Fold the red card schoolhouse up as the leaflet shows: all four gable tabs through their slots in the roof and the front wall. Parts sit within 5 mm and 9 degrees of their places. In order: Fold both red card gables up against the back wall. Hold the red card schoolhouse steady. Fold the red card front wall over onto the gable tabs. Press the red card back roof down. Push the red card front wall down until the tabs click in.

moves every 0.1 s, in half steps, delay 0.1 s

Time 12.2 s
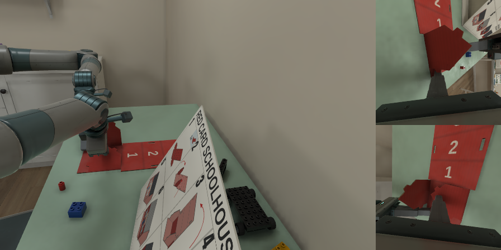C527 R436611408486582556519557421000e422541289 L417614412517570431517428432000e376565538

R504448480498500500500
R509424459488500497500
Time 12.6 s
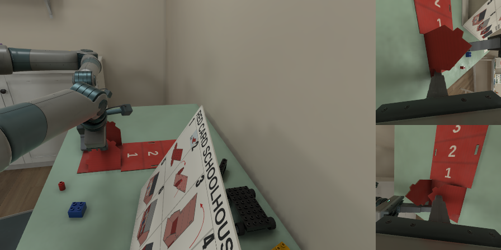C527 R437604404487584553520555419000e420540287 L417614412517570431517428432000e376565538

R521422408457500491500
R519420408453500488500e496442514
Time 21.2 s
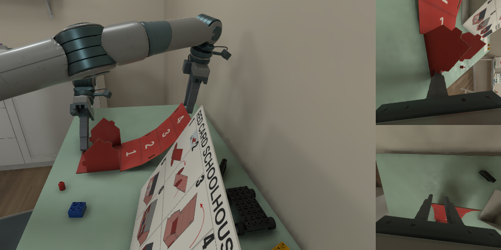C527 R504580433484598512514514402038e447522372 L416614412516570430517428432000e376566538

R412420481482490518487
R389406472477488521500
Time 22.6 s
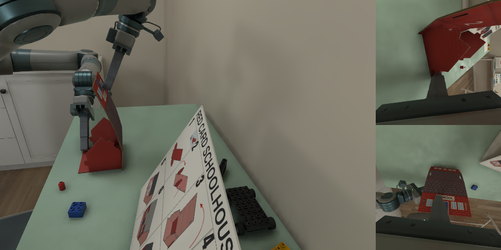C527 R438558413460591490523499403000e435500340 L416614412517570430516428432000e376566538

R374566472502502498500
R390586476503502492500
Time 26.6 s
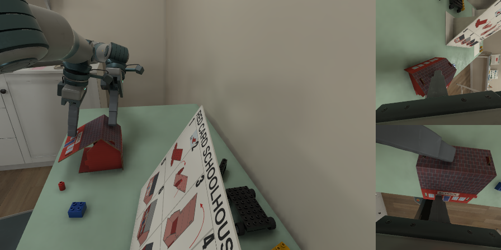C527 R411596407478597495522500403000e436508328 L443588412508570429516429432000e385553526

R521556513504492484500
R525568513505492478500e515512526
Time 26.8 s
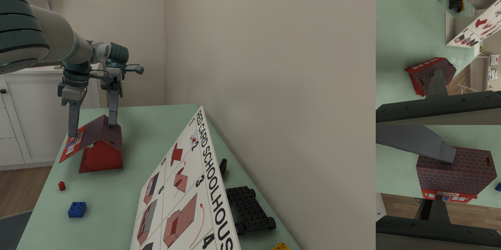C527 R412598407479598495523500403000e436509329 L443588412508570429516429432000e385553526

R523560511507494475500e509508521
R519546506507498475500
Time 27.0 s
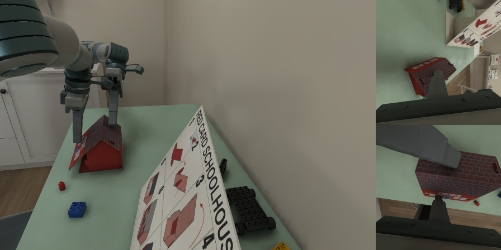C527 R414604408485599496526500403000e437510331 L443588412508570429516429432000e385553526

R519538506507500475500
R523532507507500475500
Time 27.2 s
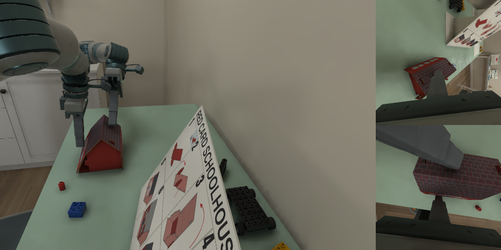C527 R416608409494600498526500403000e438510333 L443588412508570429516429432000e385553526

R525524507507500475500
R523514507 L494506499
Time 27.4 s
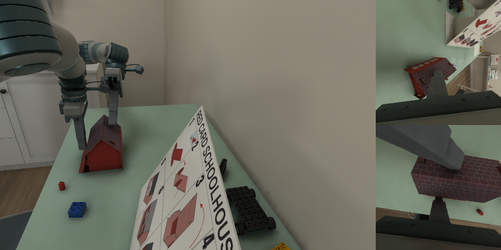C527 R417610409499600500526500403000e438511333 L443588412508570429516429432000e385553526

R519504506 L492508499
R519498508 L490508499
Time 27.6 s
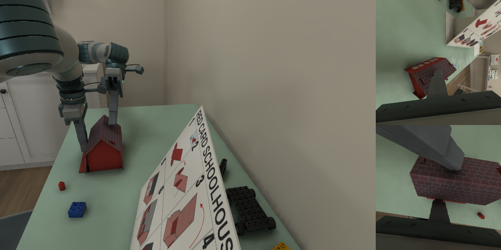C527 R419612409503600501526500404000e439511334 L443588412508570429516429432000e385553526

R517496508
R513496506 L488506497
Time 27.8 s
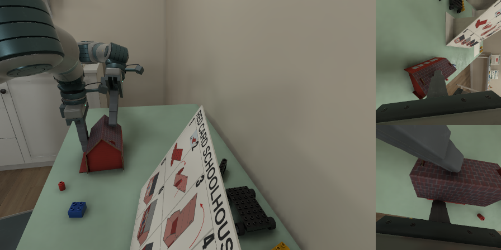C527 R420612410503600501526500404000e439511334 L443588412509570429516429432000e385553526

hold
L488506497
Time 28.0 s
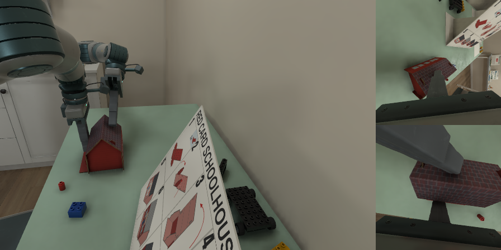C527 R420612410503600501526500404000e439511334 L443588412509570429516429432000e385553526

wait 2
R496494500e496490503
R484488496500502500500 L490504497
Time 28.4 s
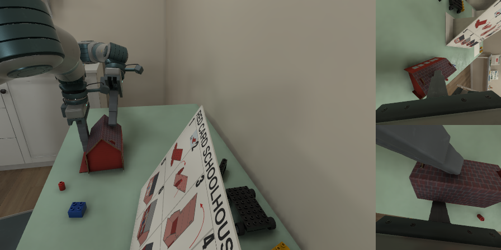C527 R420612410503600501526500404000e439511334 L443588412509570429516429432000e385553526

R475458493497500510500 L496490500
R469424490493500521500 L503470506
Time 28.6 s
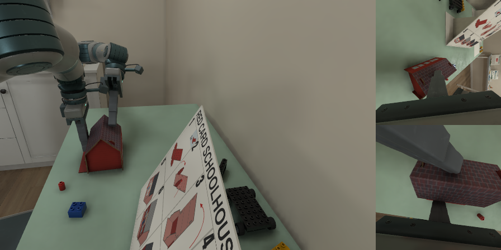C527 R419611409503600501526500403000e438510334 L442588412508570429516429432000e385553526

R476398485493500525500 L510454533502498502500
R486388480493500527500e471474458 L511442562502496500500e480468530
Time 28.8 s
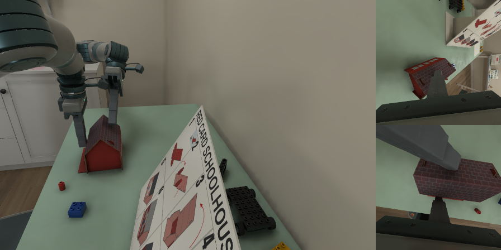C527 R417605408497600499526500403000e437509332 L443586412508570429516429431000e385552526

R499386474493500523500 L498442584504492499500e466462548
R512388469494500519540 L485442593506492497540e457456557
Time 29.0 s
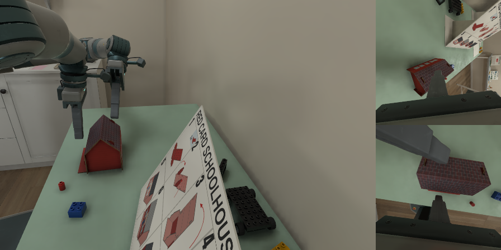C527 R417594406488599497526500403000e433505327 L444581419509571430517430431000e383548529

R521392464496500516540 L466448593510492497540e450452560
R527398459496500514540 L455458589513492496540
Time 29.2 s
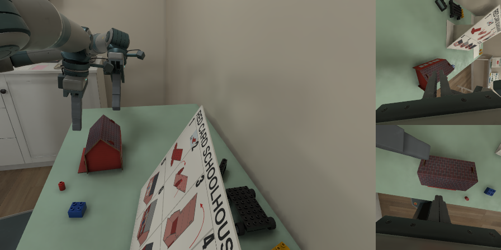C527 R418587404484599496526500403016e432505325 L443577425511572431518431430025e381546532

R527414461497500510540 L454470577513492496540
R524434469497500508540 L460482562511492495540
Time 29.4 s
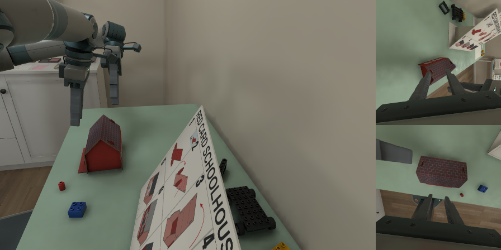C527 R421577400480598495526501403070e428504319 L439573434514575435519433428079e374540540

R514460482498500504520 L473490539
L485496520504498499500
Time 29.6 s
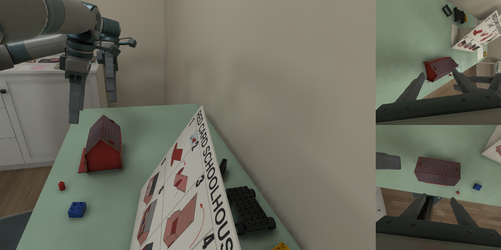C527 R422573398478597495526501403090e428504317 L436572438517576437520435427090e371538543

hold
L496498501
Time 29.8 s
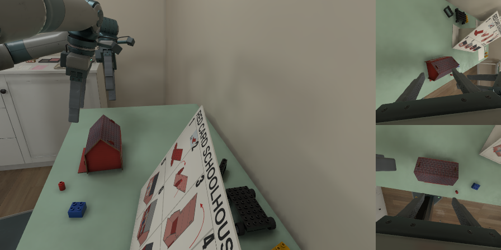C527 R423572398478597495526501403090e427504317 L436572439517576438520435426090e370538543

hold
hold
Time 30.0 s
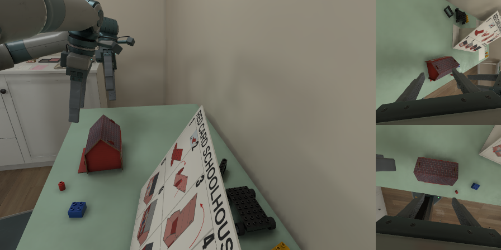C527 R423572397478597495526500403090e427504317 L436572439517577438520436426090e370538544

hold
hold
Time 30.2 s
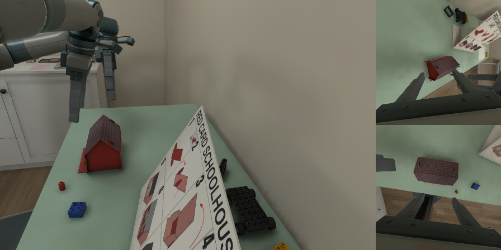C527 R423572397478597494526500403090e427504317 L436572439517577438520436426090e370538543

L496498500
hold
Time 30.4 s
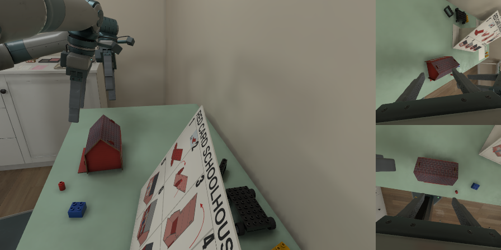C527 R423572397478597494526500403090e427504317 L436572439517577438520436426090e370538543

hold
hold
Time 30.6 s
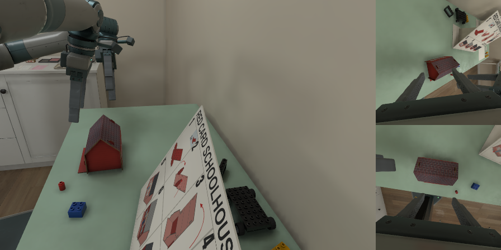C527 R423572397478597494526500403090e427504317 L436572438517577438520436426090e370538543

done
